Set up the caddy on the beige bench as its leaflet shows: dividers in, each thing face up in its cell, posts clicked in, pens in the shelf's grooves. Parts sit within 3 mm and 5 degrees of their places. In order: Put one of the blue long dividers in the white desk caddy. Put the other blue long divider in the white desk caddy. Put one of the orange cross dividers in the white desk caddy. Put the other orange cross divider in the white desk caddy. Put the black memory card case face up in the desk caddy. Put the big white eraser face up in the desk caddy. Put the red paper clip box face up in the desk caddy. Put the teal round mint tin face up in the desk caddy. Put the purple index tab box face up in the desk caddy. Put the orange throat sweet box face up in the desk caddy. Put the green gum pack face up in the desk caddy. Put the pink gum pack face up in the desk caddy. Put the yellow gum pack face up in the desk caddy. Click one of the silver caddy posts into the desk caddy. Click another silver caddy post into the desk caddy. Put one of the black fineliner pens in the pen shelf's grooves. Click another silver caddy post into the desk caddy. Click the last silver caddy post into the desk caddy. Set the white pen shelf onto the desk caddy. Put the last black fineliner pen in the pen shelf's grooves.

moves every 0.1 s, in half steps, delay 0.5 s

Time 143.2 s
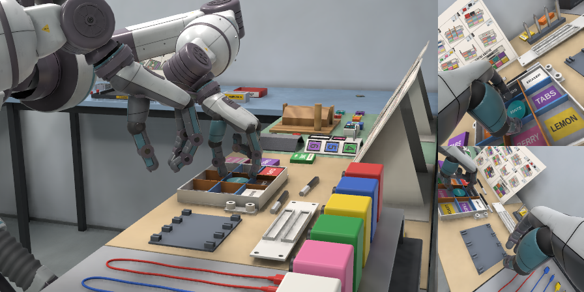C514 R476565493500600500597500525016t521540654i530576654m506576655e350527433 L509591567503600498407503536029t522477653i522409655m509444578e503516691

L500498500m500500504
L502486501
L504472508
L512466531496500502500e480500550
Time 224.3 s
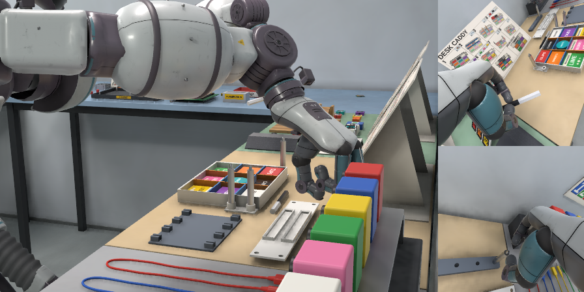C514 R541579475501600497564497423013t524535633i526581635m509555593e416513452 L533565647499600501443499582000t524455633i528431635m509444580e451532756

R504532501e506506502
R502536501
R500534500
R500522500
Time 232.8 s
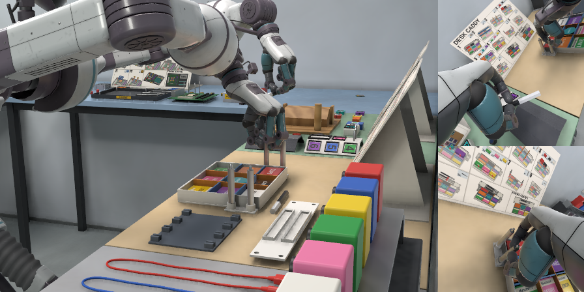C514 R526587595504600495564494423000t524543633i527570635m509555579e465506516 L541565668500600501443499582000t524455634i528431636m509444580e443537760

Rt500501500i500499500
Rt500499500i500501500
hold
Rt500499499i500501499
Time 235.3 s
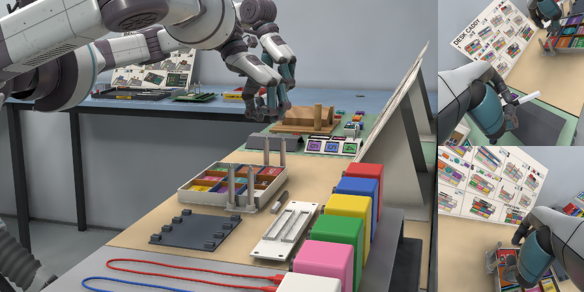C514 R526571595504600495564493423013t524535633i526582635m509554593e462497515 L541565668500600501443499582000t524455634i528431636m509444580e443537760

Rt501466520i504536519m498535553
Rt498459514i504537511m501565554
Rt500469505i504525502m502562534
Rt497483499i505509499m501545510
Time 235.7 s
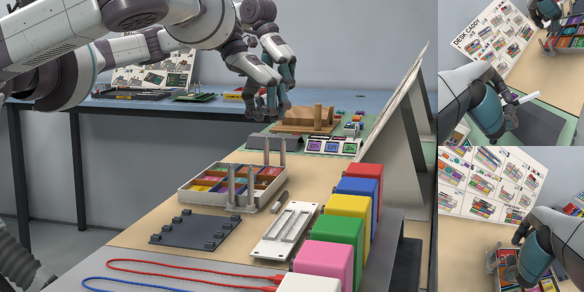C514 R526571596504600495564493423013t524535633i526582635m509554593e462497515 L541565668500600501443499582000t524455634i528431636m509444580e443537760

Rt498493499i505506499m501521501
Rt498496499
Rt499504501i501499500m500499500
R500496490t500508501i500492501m500492500
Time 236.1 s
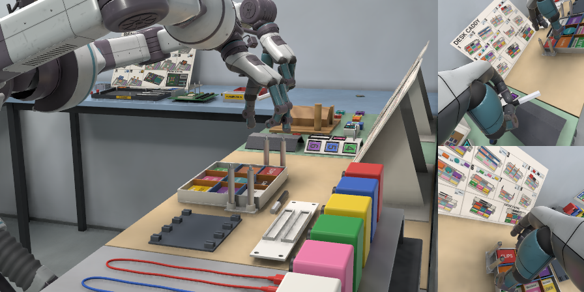C514 R526571596504600495564494423091t524498654i529621655m508598651e462497515 L541565668500600501443499582000t524455634i528431636m509444580e443537760

R501492478500496500500t500511501i500489501m500489500
R501492451500492500500t500511500i500489500m500489500
R501496426502488501500t500511500i500490500m500489500e469500424
R504500401502486501500t500511500i500490500m500489500e456500402
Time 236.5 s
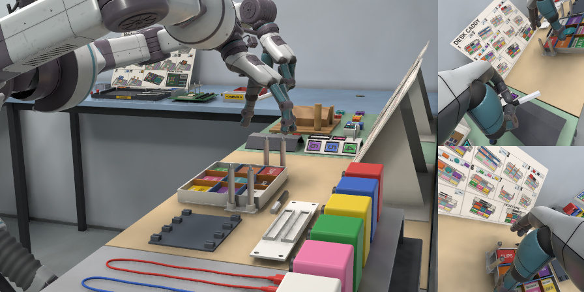C514 R526571596504600495564493423119t521487652i534630654m509630655e462497515 L541565668500600501443499582000t524455634i528431636m509444580e443537760

R504500391502482501500t500511500i500489500m500489500e447504393
R503500385502482501500t500505500i500496500m500495500e440508390
R503500385502482501500t500503500i500496500m500495500e434510394
R503498385502482501500t500499500i500499500m500499500e431514399
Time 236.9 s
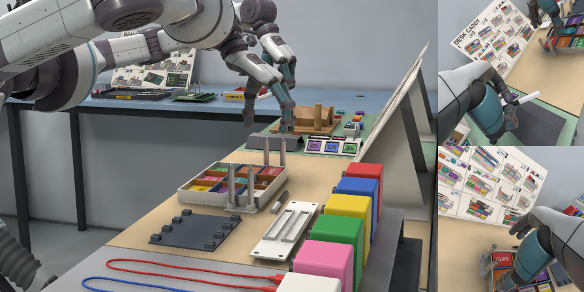C514 R526570589504600495567493426096t522500653i534616655m509617655e460497511 L541565668500600500443500582000t524455634i528431636m509444580e443537760

R505498386502482501500t500506500i500496500m500496499e427516403
R503500385503482502500t500501500i500499500m500498500e425524407
R503500385502482501500t500503500i500499500m500498500e425526414
R503498385502482501500t500499500m501500500e423526420
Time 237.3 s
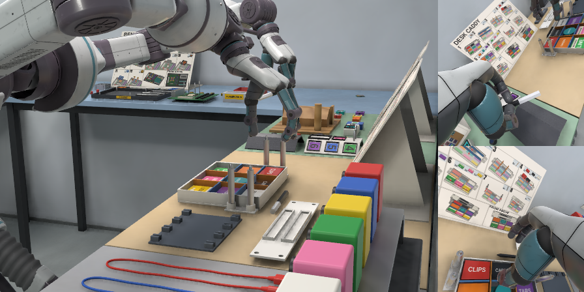C514 R527570567504600497575495434075t522510653i533606655m509606655e450498490 L541565668500600500443500582000t524455634i528431636m509444580e443537760

R503500385500482503500m500501500e424526428
R505504386500482503500e425528434
R505510389502482501500e427530441
R504532398502484501500e437538448 Lt499496498
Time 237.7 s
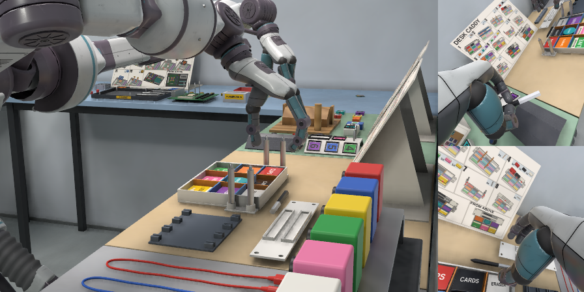C514 R527570545503600498583497445070t522513653i533604655m509603654e435501471 L541565668500600500443500582000t524455634i528431636m509444580e443538760

R503558410502486501500e449544457
R502578437500490500500e472548471
R502586467500494500500e484542481
R500572490e500532493
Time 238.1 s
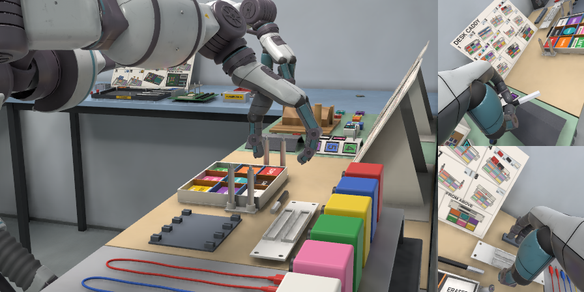C514 R528570522501600499590498456071t522513653i533604655m509604655e420506456 L541565668500600500443500582000t524455634i528431636m509444580e443538760

R500554497e501522496
R500524500 Le500496500
hold
R502496501 Lt500496498i501505497
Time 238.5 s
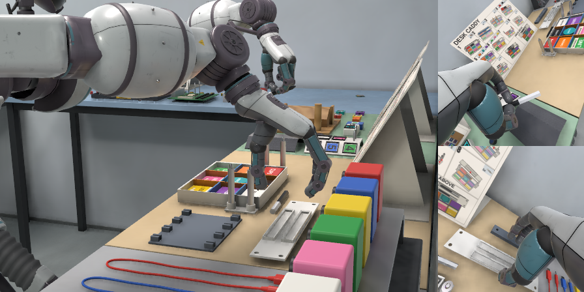C514 R528582506500600500593500465071t522512653i533604655m509604655e410515448 L541565668500600501443500582000t524455633i527431636m509444580e443537760

hold
hold
R503508502
R506516502
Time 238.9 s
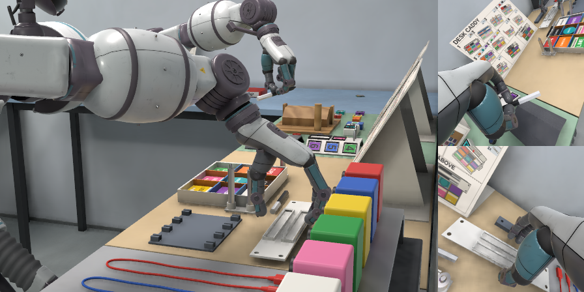C514 R528592505500600500594500465071t522512653i533604655m509604655e410519447 L541565668500600501443499582000t524455633i527431636m509444580e444538760

R504526501
R503528500
R500526500
R499518502502500501500
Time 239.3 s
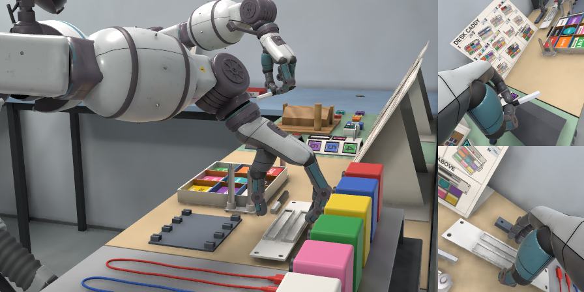C514 R528592505500600500594500465071t522512653i533604655m509604655e410519447 L541565668500600501443499582000t524455633i528431636m509444580e444538760

R500508500
R500502500
hold
hold
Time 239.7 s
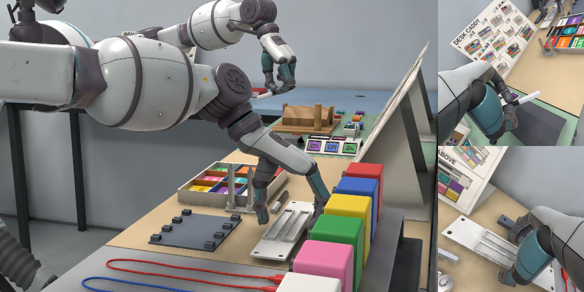C514 R529597505500600500594500465071t522512653i533604655m509604655e411521447 L541565668500600501443499582000t524455633i528431636m509444580e444538760

Rm500499500
Rt500503500i500497500m500496500
Rt500505500i500495500m500495500
Rm500495500
Rt500504500i500495500m500495500
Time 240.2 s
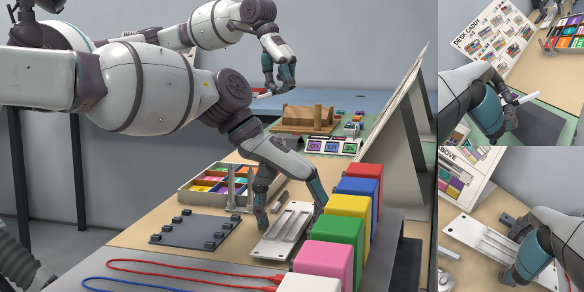C514 R529598505500600500594500465071t522512653i533604655m509604655e412522447 L541565668500600501443499582000t524455633i528431636m509444580e444538760

Rt499504500i500495500m500495500
Ri500495500m500495500
Rt500504500i500495500m500495500
Rt500499500i500499500m501500500
Rt501507499i500497499m500497499
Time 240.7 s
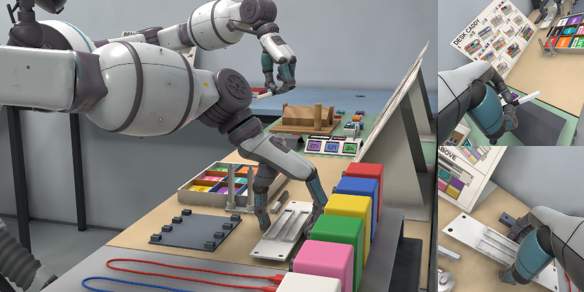C514 R529598505500600500594500465062t522517654i533599655m509599655e412522447 L541565668500600501443499582000t524455633i528431636m509444580e444538760

Rt501514498i500494499m500494498
Rt501520497i499491499m499491498
Ri499491499
R500492500t501520497i499489499m500490498
R500480500
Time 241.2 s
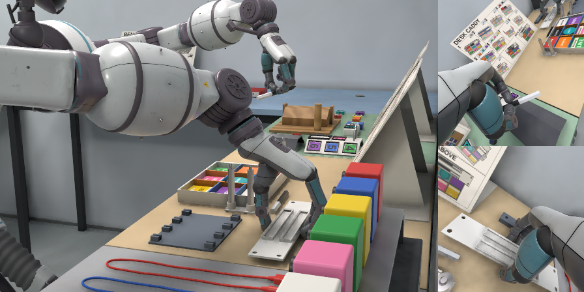C514 R529599505500600500594500465054t522520653i534594654m509594654e412522447 L541565668500600501443499582000t524455633i528431636m509444580e444538760

R500458500
R500434500i499490498
R498412509e495460506
R496398522e500448513
R491408548e512446521
R487436580
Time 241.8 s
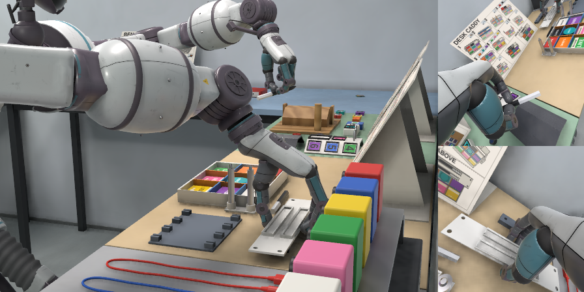C514 R529596506500600500594500465053t521520653i534593655m509594654e411522447 L541565668500600501443499582000t524455633i528431636m509444580e444538760

R486464606
R485478614e552470541
R484486615e557470547
R483488617e559472551
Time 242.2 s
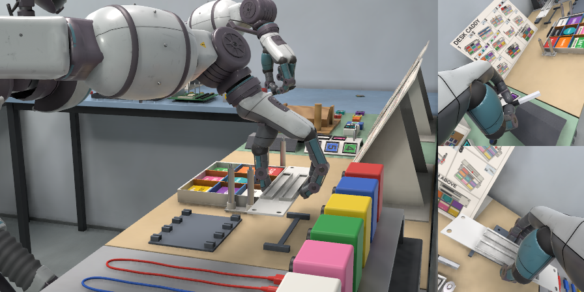C514 R529578508500600500594500465053t521520653i534593655m509593654e410515448 L541565668500600501443499582000t524455633i528431636m509444580e443537760

R483490617e561476555
R483490617e560474560
R483494610e557478560
R485504601e554486558
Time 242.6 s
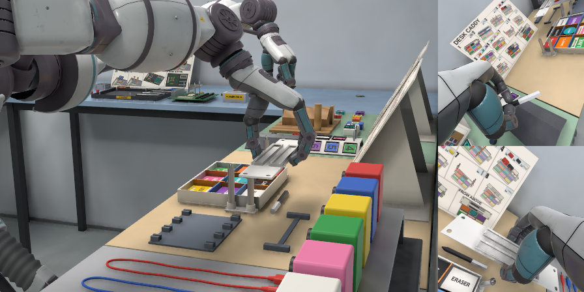C514 R526571529500600500594500465053t521520653i534593655m509593654e418508454 L541565668500600501443499582000t524455633i528431636m509444580e444538760

R489516574e544494548
R495530541500498500500e526504525
R499528512
R498516499
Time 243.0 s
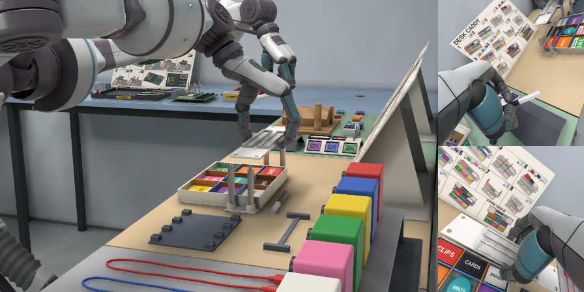C514 R522569552500600500594500465053t521520653i534593655m509593654e430502465 L541565668500600501443499582000t524455633i528431636m509444580e444537760

hold
hold
hold
R500508500
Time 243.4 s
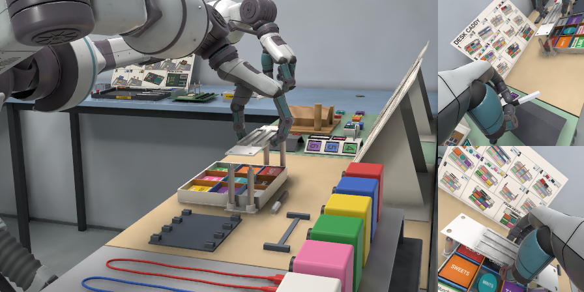C514 R521573565500600499594500465053t521520653i534593655m509593654e438501474 L541565668500600501443499582000t524455633i528431636m509444580e444537760

R501514498
R501518498
R501516498t503520497m499490498
R500516500
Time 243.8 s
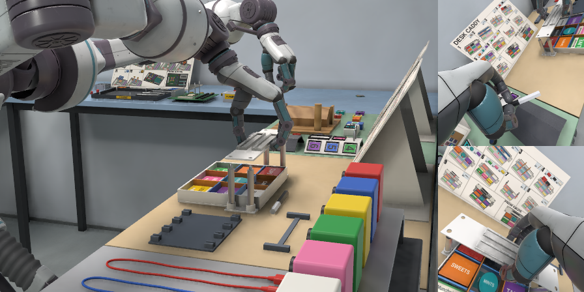C514 R520574565500600500594500465053t521520653i534593655m509593654e439502474 L541565668500600501443499582000t524455633i528431636m509444580e444537760

R500514500
hold
hold
hold
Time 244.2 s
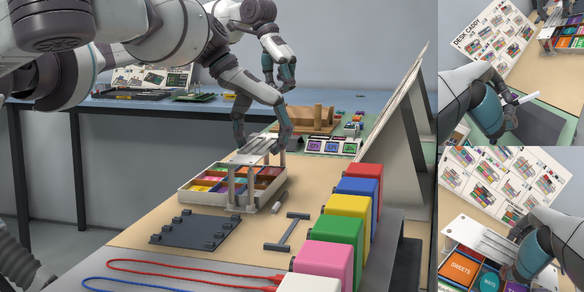C514 R521577565500600500594500465053t521520653i534593655m509593654e439503474 L541565668500600501443499582000t524455633i528431636m509444580e443537760

Rt501515498i500493499m500493498
Rt500505500i500498500m500498500
Rt500499500i500501500m500501500
hold
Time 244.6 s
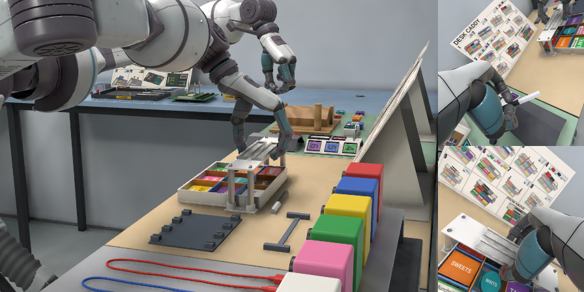C514 R521579565500600500594500466054t522519653i534593655m509594655e440505473 L541565668500600501443499582000t524455633i528431636m509444580e443537760

R500502500t500499500i500501500m500501500
Ri500501500m500501500
Rt500497500i500503500m500503500
Rt500495500i500506500m500506500
Rt500497500i500505500
Rt500499500i500503500
Rt500501500
hold
Rt500501500 L500498500
Rm500499500 L500484497
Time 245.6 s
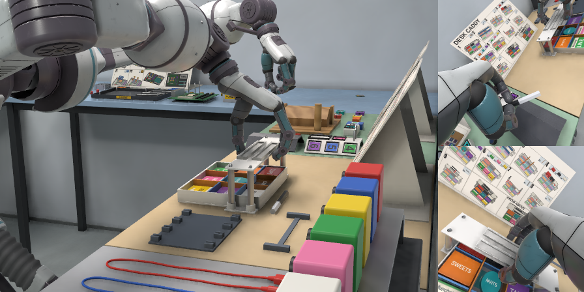C514 R521579565500600500594500465064t521515654i534599655m509599655e440505473 L541565668500600501443499582000t524455633i528431636m509444580e443537760

L497470490500498500500
L491468461497492500500
L484478428498486503500
R500500500 L480492400498482503500t501496498
R500498500 L476504388497480500500t501495498
R500486500 L474512384496478502500t501494498i501506497m500500499e545472473
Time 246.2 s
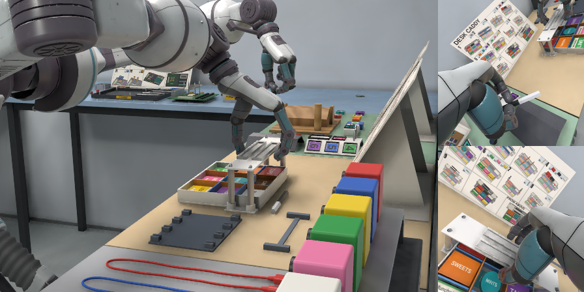C514 R521579565500600500594500465065t521515653i534600655m509601655e440505473 L541564668500600501443499582000t524455633i528431636m509444580e444537760

R500468500 L473512382496478502500t501493497i501507496
R498444496e484470498 L473512382496478502500i501508496
R493426490501498498500e471462488 L473510382494478501500t501492496i501509495
R480418467501492498500e450466467 L473510382494478501500
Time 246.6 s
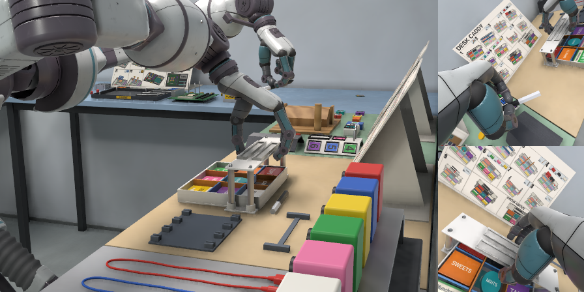C514 R521579565500600500594500465065t521515653i534600655m509600655e440505473 L538559655498600499437500577000t524455633i528431636m509444580e448532757

R465430444500486500500e431480446 L473510382494478501500
R454456421500482500500e415502427 L474510381494478501500
R448480409500480500500e403520415 L474510381496478499500
R445496404500478503500e396534412 L474512381496478499500
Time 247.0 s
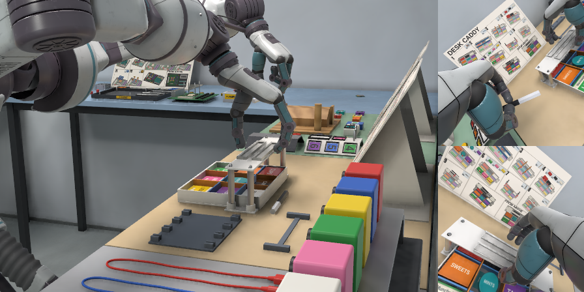C514 R521574565500600500594500465064t521515653i534600655m509600655e439502473 L532562632497600497426500567000t524455633i527431636m509444579e459525750

R443500403500476503500e389538418 L473512382494478501500
R443500405502476501500e385542424 L473510382494478501500
R443500405502478501500e383542433 L475510386497478500500
R443500405500478500500e381542442 L476520395497480500500
